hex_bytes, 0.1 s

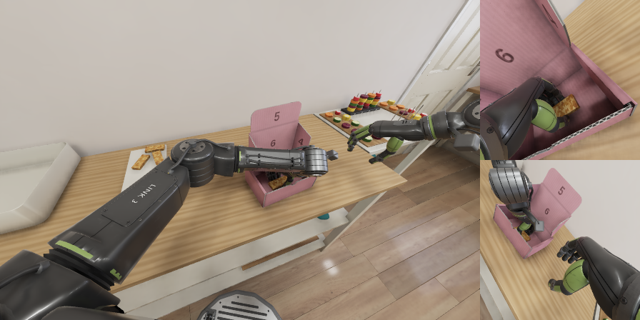R 377 323 374, -16 98 14, -73 -21 65, 51, tips 15 14 124, 21 80 125, 4 80 125, -13 80 122, -28 83 109. L 157 479 397, 0 100 0, 40 0 -91, 30, tips 15 -22 125, 21 -68 126, 4 -68 125, -12 -67 122, -27 -65 109. Base. Head 8 43. Camera 497, 0 68 73, 100 0 0

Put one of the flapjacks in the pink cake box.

80080080080080080075F800800800800800800800800800800800800800800800800800800800800800D4080083480D8007CD80D7FE7E98058007F380D800800800800800800800800
